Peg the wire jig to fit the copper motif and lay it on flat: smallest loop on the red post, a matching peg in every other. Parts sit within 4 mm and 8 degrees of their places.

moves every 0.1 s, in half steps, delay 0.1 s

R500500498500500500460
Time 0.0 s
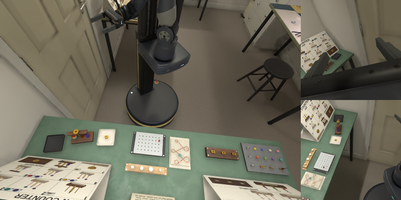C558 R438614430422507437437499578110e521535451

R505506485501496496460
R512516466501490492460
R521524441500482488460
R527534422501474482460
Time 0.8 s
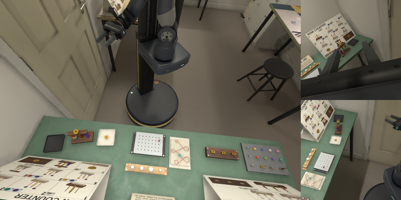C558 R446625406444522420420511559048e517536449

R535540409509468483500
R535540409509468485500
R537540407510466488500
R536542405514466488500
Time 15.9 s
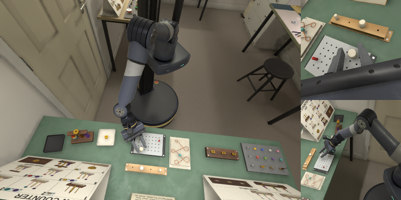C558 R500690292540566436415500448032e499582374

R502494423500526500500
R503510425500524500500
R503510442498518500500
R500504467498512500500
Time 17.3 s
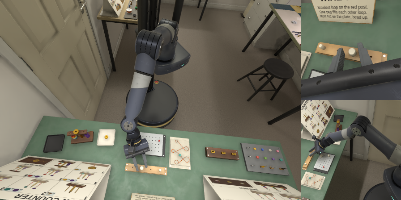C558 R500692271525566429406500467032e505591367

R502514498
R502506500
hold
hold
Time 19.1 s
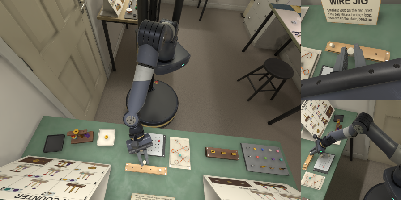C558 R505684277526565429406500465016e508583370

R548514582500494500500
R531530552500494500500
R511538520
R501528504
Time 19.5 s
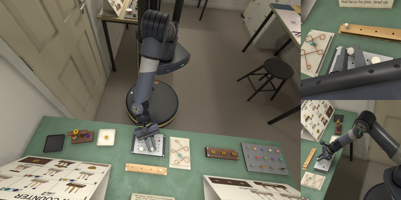C558 R513688291529565430408500462016e510576373

hold
hold
hold
R500502502
R500506502
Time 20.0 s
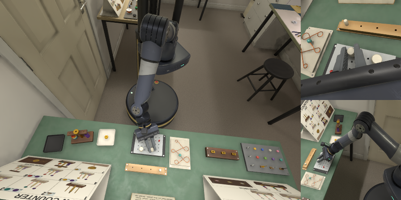C558 R513691291529565430408500462016e510578372

R500508500
R500510500
R500512500
R500512500
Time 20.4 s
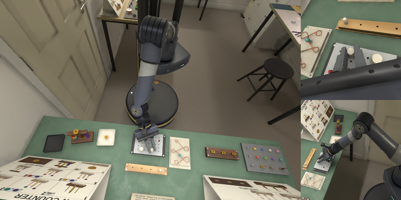C558 R513693291529566430408500462016e509580371

R500508502
hold
hold
R500498500500500500512
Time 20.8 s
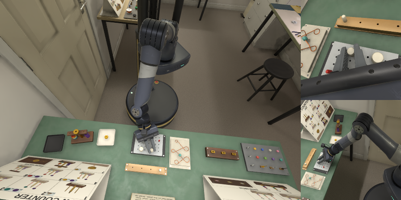C558 R513695291529565430408500462016e509582370

hold
hold
hold
R502496502
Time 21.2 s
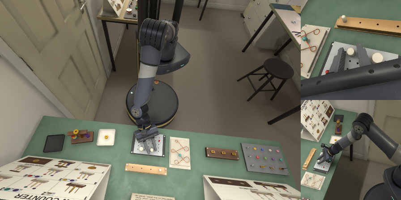C558 R513695291529565430408500462028e509582370

R499478504
R500458502500500500497
R510454479500498500500
R523466451500494500500
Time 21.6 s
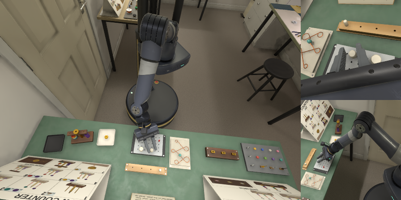C558 R513689291529565430408500462025e510578372

R533486429500492500500
R537504419500492500500
R531512432500494500500
R520508455500496500500
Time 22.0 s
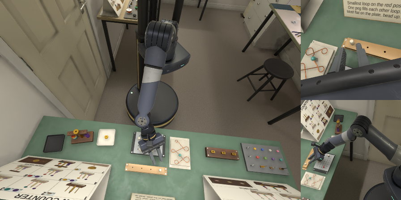C558 R520688275533566432410500456025e514582368

R510502477
hold
hold
hold
hold
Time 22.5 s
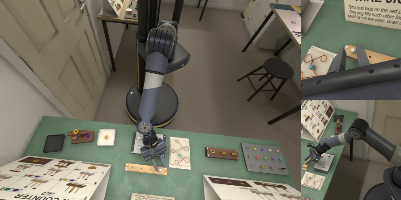C558 R522689270534566433411500455025e515587366

R503514494
R506530487
R506532487
R503522492
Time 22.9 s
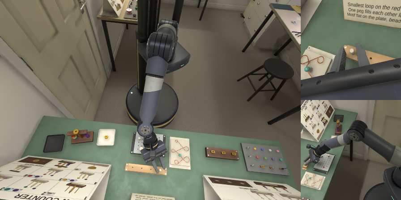C558 R522693268534566433411500455025e516590364

R502512500
R502502502
hold
R500498502500500500474
hold
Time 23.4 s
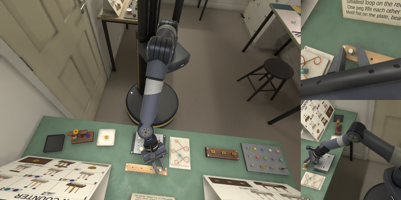C558 R523695268534566433411500455025e516593363

hold
hold
hold
hold
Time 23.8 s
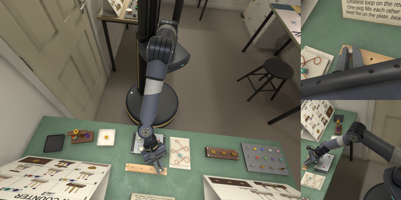C558 R523695268534566433411500455010e516593363

R502496502
R502486502
R500472502
R499456504
R496448511
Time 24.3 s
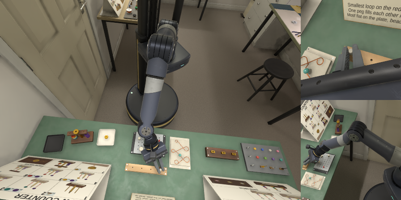C558 R523691268534566433411500455010e516591363

R488458545500502500500
R478474577500506500500
R471488594500508500500
R469496602500508500500
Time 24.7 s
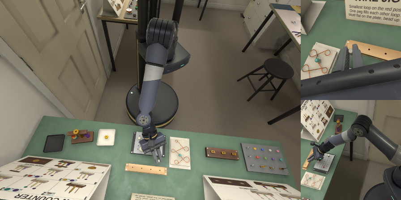C558 R519684279532566431409500458010e515580369

R469500604500508500500
R470502598500506500500
R471510594500506500500
R477520581500506500500
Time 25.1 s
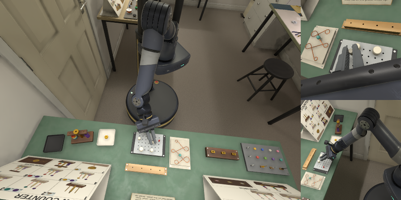C558 R513684301528565430407500463010e511570377

R487532550
R495536517
R500526502
hold
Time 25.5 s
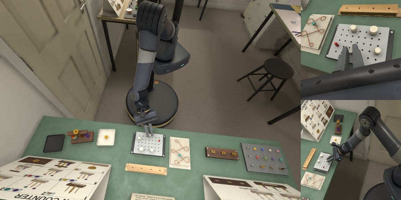C558 R510690310526565429406500465010e507571378

hold
hold
R500500500
R500504502
R500508502
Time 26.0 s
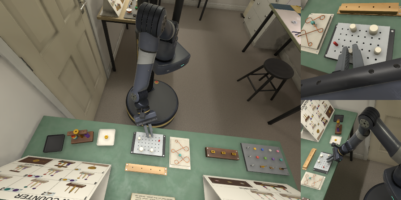C558 R510691310526565429406500465010e506572377

R500510502
R500512502
R500514502
R500510500
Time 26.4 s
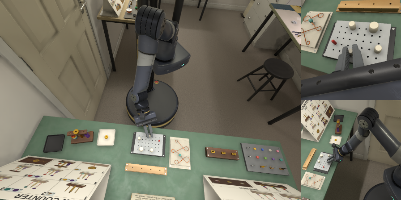C558 R510694310526565429406500465010e506574376

hold
hold
R500500502500500500512
hold
hold
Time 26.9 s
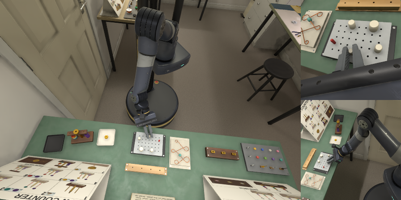C558 R510694310526565429406500465011e505575375

hold
R500494500
R500478502
R504462503500500500505
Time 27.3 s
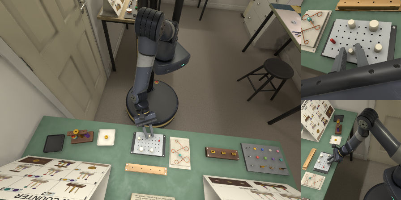C558 R510694310526565429406500465022e505575376

R521456494500494500500
R544458482500486500500
R565476465500480500500
R579498456500476500500
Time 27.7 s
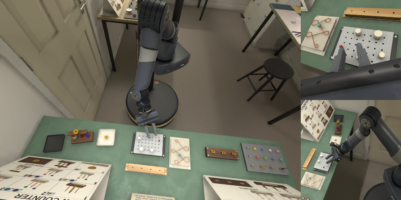C558 R515686308530565430408500461027e509569379

R588510453500474500500
R586510455500474500500
R584508454500474500500
R577506457500476500500
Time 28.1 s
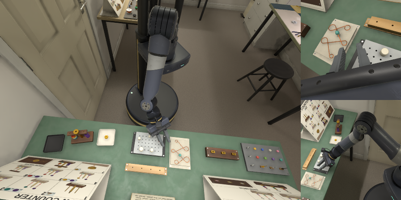C558 R532687298542566437417500444027e517573373

R561506468500482500500
R540504481500488500500
R520500489
hold
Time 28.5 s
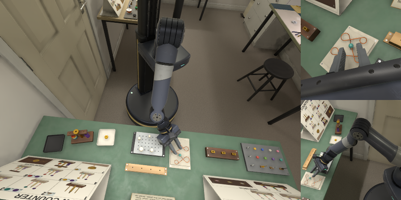C558 R546689290550566444426500433027e523579369

R500498502498500500500
hold
hold
hold
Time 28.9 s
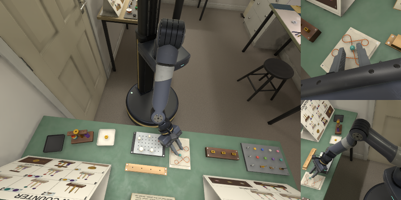C558 R547689289551566444426500433027e524579368

hold
R507506493
R515516484
R515522484
R510522490
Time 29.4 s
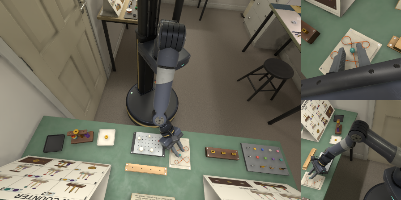C558 R549691287551566444426500433027e525581367

R507520493
R505516497
hold
R500500502
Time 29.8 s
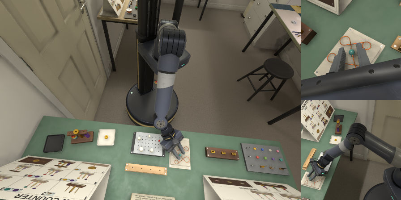C558 R550695286551566444426500433027e526585365

hold
R500500502500500500473
hold
hold
hold
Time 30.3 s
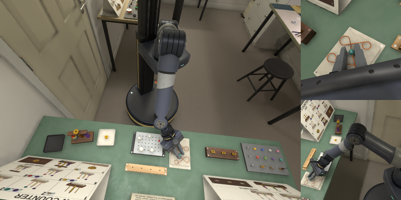C558 R550696286551566444426500433014e526586364

hold
hold
R500490502
R500474502
R495458503500504500500
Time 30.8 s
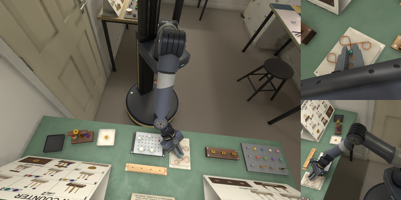C558 R550695286551566444426500433012e526585365

R491446504502508500500
R483448505506516501500
R472468509509526504500
R467488512511532504500
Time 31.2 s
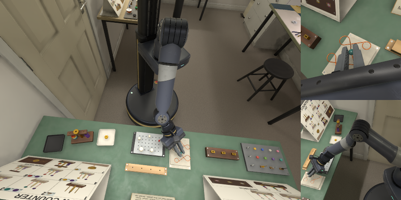C558 R548685286547567442422501438012e526577369

R465496512512534502500
R465498512512534502500
R463500512511536504500
R463500514509536504500
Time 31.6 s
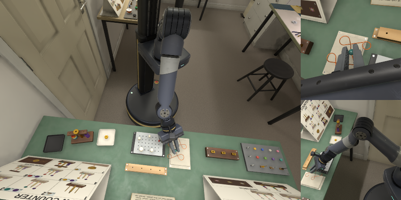C558 R540684288530573439409504459012e528571373

R463500514508538503500
R461498513506538503500
R461498515504536503500
R461498513503536505500
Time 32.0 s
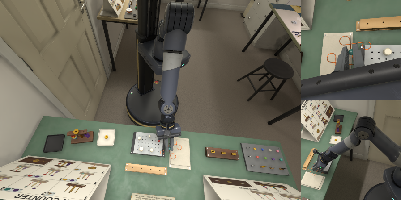C558 R532684291511578438401503486012e529568375

R463498514501538504500
R463498516501538504500
R460498517499538504500
R461498515497538504500
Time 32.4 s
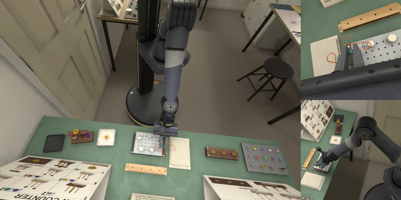C558 R524684294491578439401500514012e531567376

R463498516495536503500
R463498516493536505500
R463496516491536506500
R461496515491538506500
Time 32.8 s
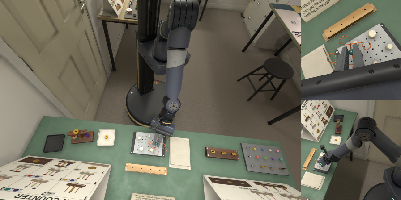C558 R515684297472576441409499541012e533567376

R461496515489536506500
R463498516489534506500
R465500516489532506500
R473510513491526504500
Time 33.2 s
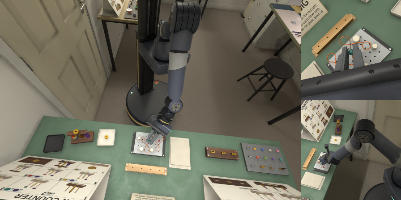C558 R507683300453570446423499564012e535569375

R482526509493516503500
R491526502498506502500
R496512501500502502500
R500500502
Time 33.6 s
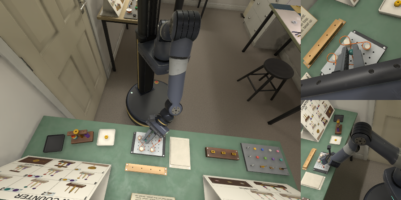C558 R503687302445566449432500574012e535573371

hold
hold
hold
R497506504
R495512503
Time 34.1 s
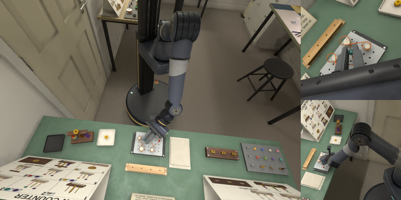C558 R503688302444566449433500574012e536574371

R495514503
R498514502
R500516502
R500518502
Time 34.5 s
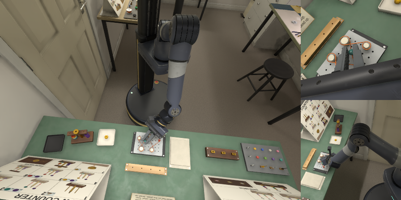C558 R502691302444566449433500574012e535576370

R500514500
R500510500
hold
R500502502
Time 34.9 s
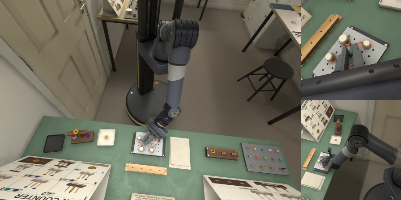C558 R502694302444566449433500574012e535579368

hold
hold
R500500502500500498513
hold
